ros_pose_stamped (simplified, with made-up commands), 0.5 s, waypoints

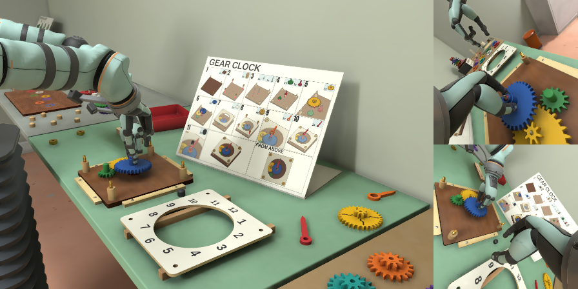R 454 -305 151, 0 0 -100, 68 73 0, 24, tips 13 14 105, 13 64 106, 5 36 62. L 455 -133 55, -3 -9 -100, -25 97 -8, 8, tips 13 -24 104, 13 -51 106, 6 -38 53. Base. Camera 352 -1130 461, 29 89 -36, 95 -32 -2
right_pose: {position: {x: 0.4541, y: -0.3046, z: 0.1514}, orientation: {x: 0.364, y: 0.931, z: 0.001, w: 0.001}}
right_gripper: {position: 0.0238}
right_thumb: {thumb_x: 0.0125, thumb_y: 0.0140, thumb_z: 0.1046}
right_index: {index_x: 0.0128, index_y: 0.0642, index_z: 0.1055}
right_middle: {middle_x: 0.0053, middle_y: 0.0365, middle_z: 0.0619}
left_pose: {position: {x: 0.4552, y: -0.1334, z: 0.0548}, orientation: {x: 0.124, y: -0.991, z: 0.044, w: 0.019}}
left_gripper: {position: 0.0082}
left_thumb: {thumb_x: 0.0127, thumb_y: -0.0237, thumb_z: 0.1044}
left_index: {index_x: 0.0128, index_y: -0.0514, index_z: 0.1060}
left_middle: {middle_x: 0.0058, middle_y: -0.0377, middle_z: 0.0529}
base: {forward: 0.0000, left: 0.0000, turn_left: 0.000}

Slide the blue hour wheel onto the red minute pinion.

right_pose: {position: {x: 0.4541, y: -0.3040, z: 0.1516}, orientation: {x: 0.364, y: 0.931, z: 0.001, w: 0.001}}
right_gripper: {position: 0.0241}
right_thumb: {thumb_x: 0.0126, thumb_y: 0.0138, thumb_z: 0.1046}
right_middle: {middle_x: 0.0053, middle_y: 0.0365, middle_z: 0.0621}
left_pose: {position: {x: 0.4549, y: -0.1334, z: 0.0474}, orientation: {x: 0.125, y: -0.991, z: 0.044, w: 0.018}}
left_gripper: {position: 0.0000}
left_thumb: {thumb_x: 0.0130, thumb_y: -0.0321, thumb_z: 0.1024}
left_index: {index_x: 0.0140, index_y: -0.0409, index_z: 0.1029}
left_middle: {middle_x: 0.0057, middle_y: -0.0378, middle_z: 0.0529}
